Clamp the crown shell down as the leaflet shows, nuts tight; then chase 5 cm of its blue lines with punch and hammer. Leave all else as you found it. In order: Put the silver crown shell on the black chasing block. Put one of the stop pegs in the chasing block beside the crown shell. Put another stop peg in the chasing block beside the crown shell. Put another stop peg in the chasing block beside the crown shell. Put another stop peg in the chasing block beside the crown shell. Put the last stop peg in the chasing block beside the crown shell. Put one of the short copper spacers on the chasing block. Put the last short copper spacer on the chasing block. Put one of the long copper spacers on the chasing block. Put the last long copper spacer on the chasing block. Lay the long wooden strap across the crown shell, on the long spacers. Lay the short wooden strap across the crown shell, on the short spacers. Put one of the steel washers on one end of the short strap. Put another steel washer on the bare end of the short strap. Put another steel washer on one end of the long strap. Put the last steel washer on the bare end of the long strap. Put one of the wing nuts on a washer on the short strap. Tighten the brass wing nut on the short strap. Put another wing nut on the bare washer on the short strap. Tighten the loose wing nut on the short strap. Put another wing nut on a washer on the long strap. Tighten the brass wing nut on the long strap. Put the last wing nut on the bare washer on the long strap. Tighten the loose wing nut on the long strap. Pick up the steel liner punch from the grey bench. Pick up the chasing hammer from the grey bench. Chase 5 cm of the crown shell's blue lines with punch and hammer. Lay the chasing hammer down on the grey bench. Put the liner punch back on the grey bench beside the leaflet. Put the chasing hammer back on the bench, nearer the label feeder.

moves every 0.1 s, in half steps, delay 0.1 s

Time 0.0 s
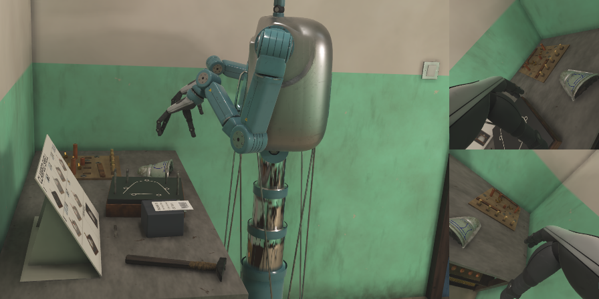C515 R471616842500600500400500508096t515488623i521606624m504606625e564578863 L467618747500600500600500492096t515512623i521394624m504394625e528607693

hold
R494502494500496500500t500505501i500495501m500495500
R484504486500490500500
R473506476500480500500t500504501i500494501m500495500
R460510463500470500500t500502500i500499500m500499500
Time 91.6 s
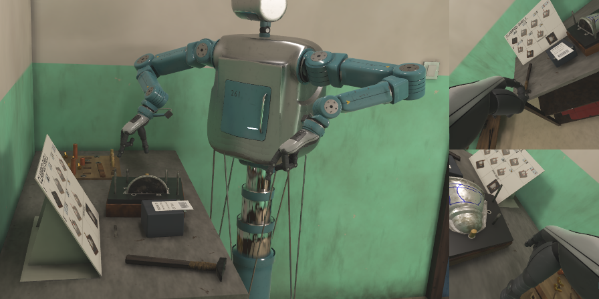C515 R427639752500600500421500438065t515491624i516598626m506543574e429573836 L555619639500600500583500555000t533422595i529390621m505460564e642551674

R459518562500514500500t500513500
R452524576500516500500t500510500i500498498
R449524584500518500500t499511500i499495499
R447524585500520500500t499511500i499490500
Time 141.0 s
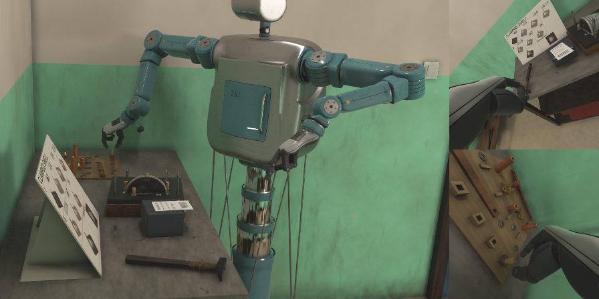C515 R394655830490590543403500478014t515526624i515567625m507544574e437550852 L555619639500600500583500555000t533422595i529390621m505460564e642551674

hold
R498512499500502500500t500506500i500495500
R498522499
R498524499t501506500i501494500
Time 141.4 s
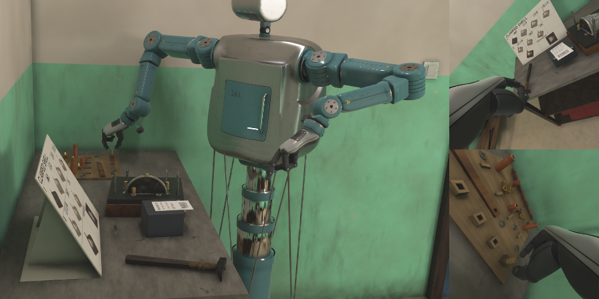C515 R394657830490590543402500478010t515529625i515564626m507544574e437551851 L555619639500600500583500555000t533422595i529390621m505460564e642551674

R498520499501500498500t501505500i501494500
R498514499t500505500i500494500
R500508500t500505500i500494500
Rt500502499i500497499
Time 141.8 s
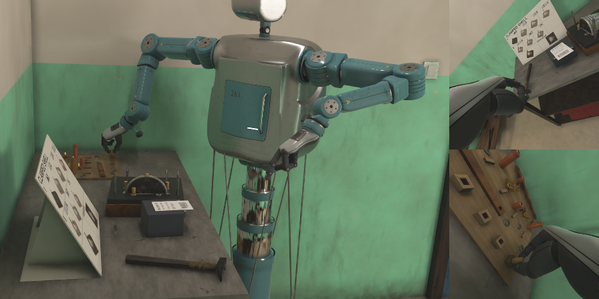C515 R394661830491590543402500479001t515535625i516558626m507544574e435553849 L555619639500600500583500555000t533422595i529390621m505460564e642551674

Rt501508497i501492497m500500498
Rt502513495i502487494m500500497
Rt502514495i502486494m500500497
Rt502514495m500500497
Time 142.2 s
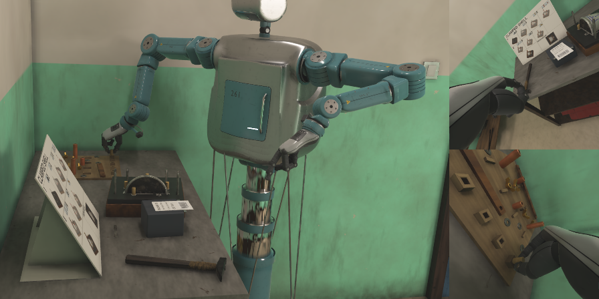C515 R394661830491590543402500479000t515536624i516556625m507544572e434554849 L555619639500600500583500555000t533422595i529390621m505460564e642551674

Rt502510497i502491497m500500497
Rt501506499i501494499m500500497
Rm500500497
Ri501493498m500500497
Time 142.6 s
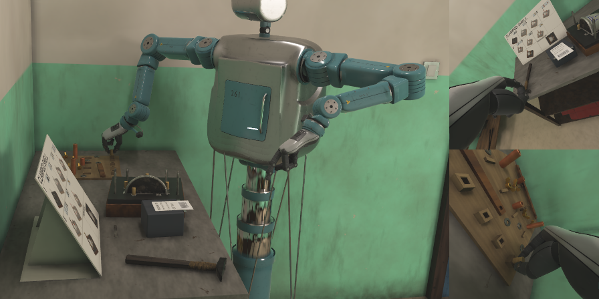C515 R394661830491590543402500479000t515536624i516557626m507544568e434554849 L555619639500600500583500555000t533422595i529390621m505460564e642551674

R500490500m500500497
R500470500
R495450490495502496500
R489438471489502488500
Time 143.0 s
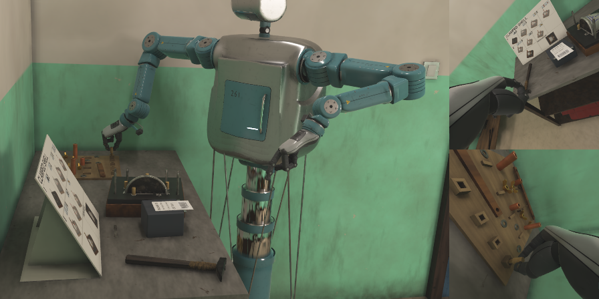C515 R394657829491590543402501479000t515535625i516556626m507544565e436552850 L555619639500600500583500555000t533422595i529390621m505460564e642551674

R484448450484500480500
R479472433479498474500
R474490428478498471500
R474498423477500469500
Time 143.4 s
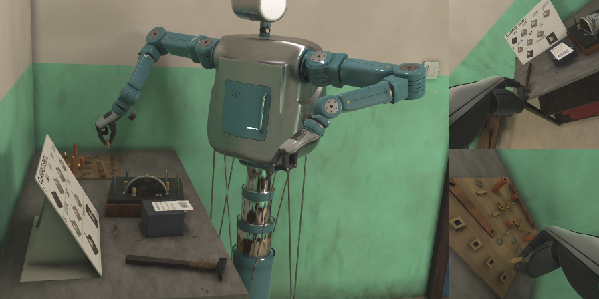C515 R391648817506595531403513478000t515535625i516556626m507544565e439547854 L555619639500600500583500555000t533422595i529390621m505460564e642551674

R474498423475500468500
R476498424474500470500
R475498426476500471500
R475498426476498471500
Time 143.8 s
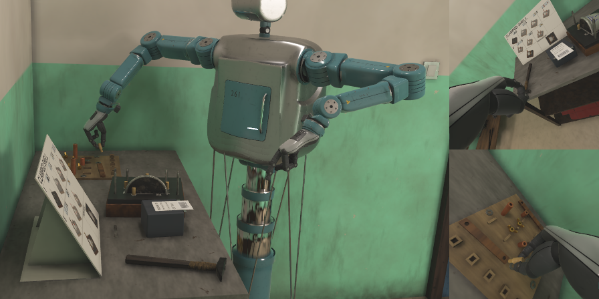C515 R386648801528595515408531474000t515535625i516556626m507544565e434551848 L555619639500600500583500555000t533422595i529390621m505460564e642551674

R476498424476498471500
R476500422476500471500
R480498417476500471500
R483496409474500470500e467534425
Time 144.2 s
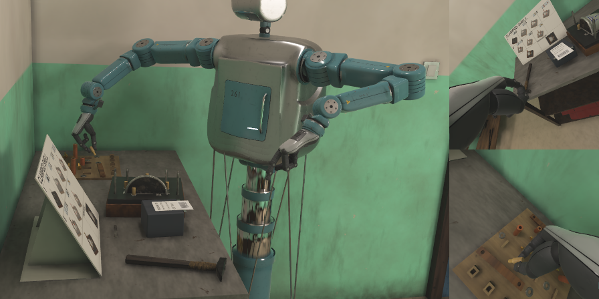C515 R382647784548588499417545467000t515535625i516556626m507544565e427558837 L555619639500600500583500555000t533422595i529390621m505460564e642551674

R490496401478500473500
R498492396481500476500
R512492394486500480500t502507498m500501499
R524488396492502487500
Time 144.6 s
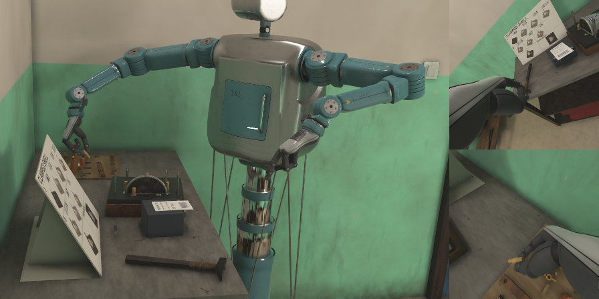C515 R381646765563577488426554459000t515535625i516556626m507544565e421565821 L555619639500600500583500555000t533422595i529390621m505460564e642551674

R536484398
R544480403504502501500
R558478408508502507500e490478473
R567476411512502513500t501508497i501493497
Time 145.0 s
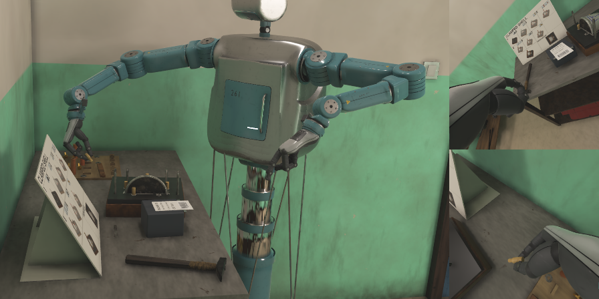C515 R390642741566573486428557460000t516537624i517554625m507545564e419567811 L555619639500600500583500555000t533422595i529390621m505460564e642551674

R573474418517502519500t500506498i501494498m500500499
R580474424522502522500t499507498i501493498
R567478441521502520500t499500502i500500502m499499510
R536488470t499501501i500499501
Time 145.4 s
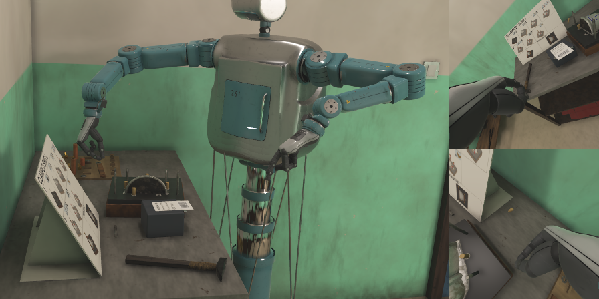C515 R405637724555583496420551467000t516540623i517552625m507545564e417562803 L555619639500600500583500555000t533422595i529390621m505460564e642551674

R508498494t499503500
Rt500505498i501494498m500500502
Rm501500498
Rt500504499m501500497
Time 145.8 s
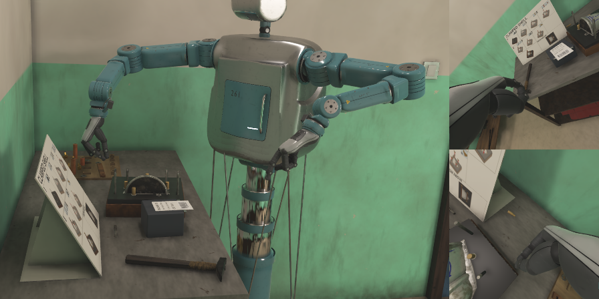C515 R408636722553585498419550469000t515540624i517552626m506544574e417561800 L555619639500600500583500555000t533422595i529390621m505460564e642551674

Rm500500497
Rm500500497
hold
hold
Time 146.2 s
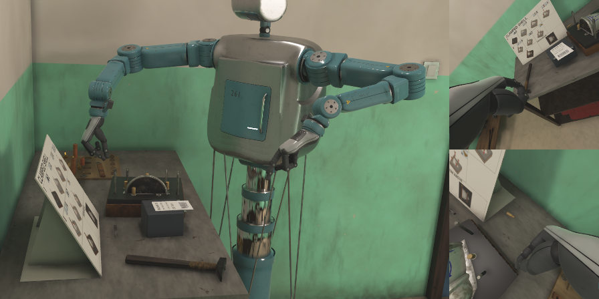C515 R408636722553585498419550469000t515540625i517551625m506544569e417561800 L555619639500600500583500555000t533422595i529390621m505460564e642551674

Ri500497499
Rt500498500i499505501
Rt499481503i498521504m500500501
Rt499468502i497541501m500500503
Rt501461500i500540498m500500505
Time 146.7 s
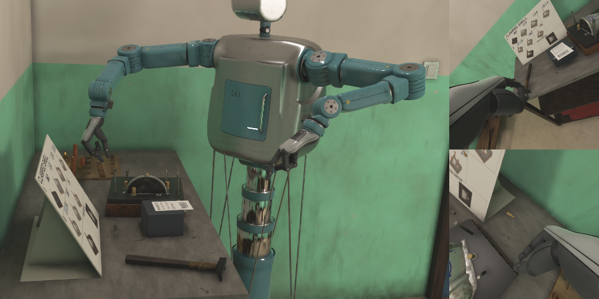C515 R408636722553585498419550469010t515530627i515566628m507544569e417561800 L555619639500600500583500555000t533422595i529390621m505460564e642551674

Rt501469497i500526496m500499504
Rt501478496i501513498m500500502
Rt500488497i500513497
hold
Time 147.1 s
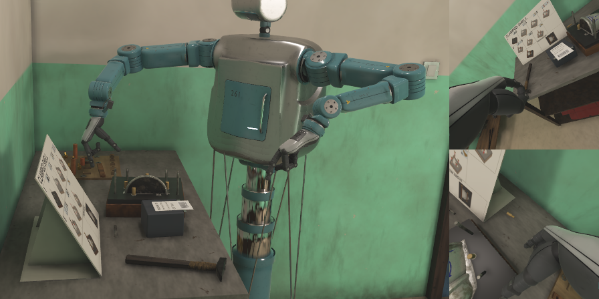C515 R408636722553585498419550469064t515492624i515598626m507543574e417561800 L555619639500600500583500555000t533422595i529390621m505460564e642551674

Rt500497499
Rt500501500i500498500
R495500490498500506500t500506501i500492501
R490500475496500511500t500512501i500488500
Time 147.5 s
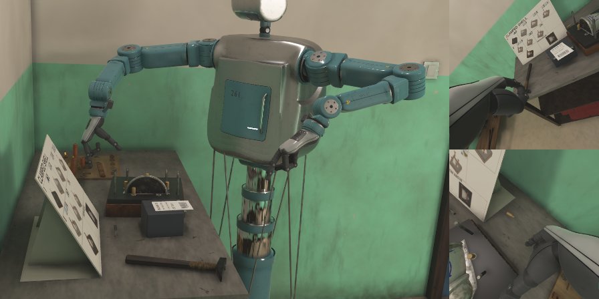C515 R407636722553585498419550469067t515489623i515600626m507544574e417561800 L555619639500600500583500555000t533422595i529390621m505460564e642551674

R480498455491500520500t500513500i500493499
R471498437486500527500t500512495i500496497
R466500429484498533500t500511488i500494489
R464502426484498535500t501512484i501489482
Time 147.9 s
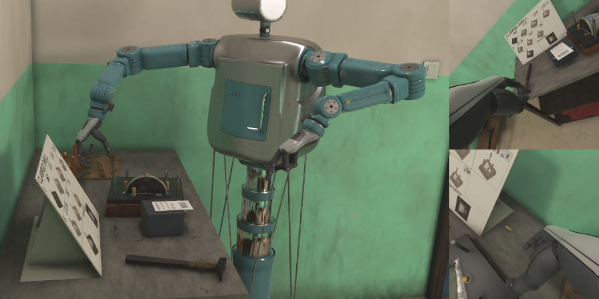C515 R403636713541591492413537466047t516504623i515589625m507544574e417562795 L555619639500600500583500555000t533422595i529390621m505460564e642551674

R465502424484500535500t500510487i501490485
R466500427484500533500t501512493i501491492e510510446
R472500440486500527500t501510498i501490499
R479502457488500521500t501504499i501495500
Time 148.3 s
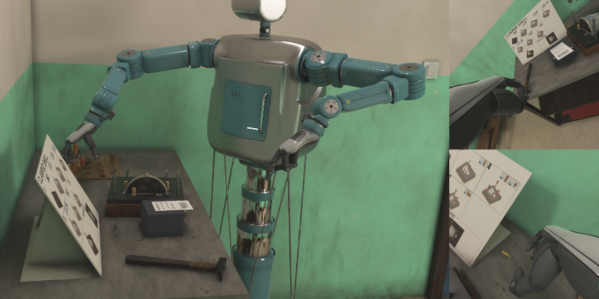C515 R394636695517597481408509463023t517521607i516574608m507544574e419564784 L555619639500600500583500555000t533422595i529390621m505460564e642551674

R489502477493500513500t500504500i500495500
R497500490t499496499i500499499
Rt499495500i500499500
Rt500501500i500498500
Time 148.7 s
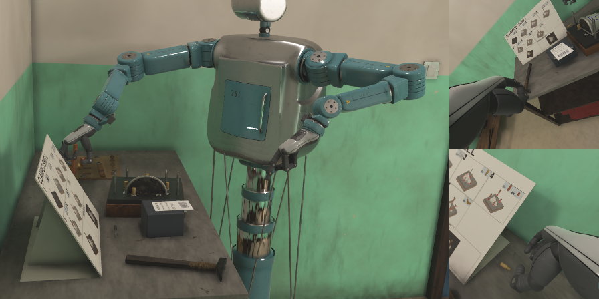C515 R392637691509597477407500462018t517523606i517568607m507544574e420566780 L555619639500600500583500555000t533422595i529390621m505460564e642551674

Rt500502500
Rt501505500
Rt500502500
R500508500t500503499i500497499m500500499e502522505 L500506500
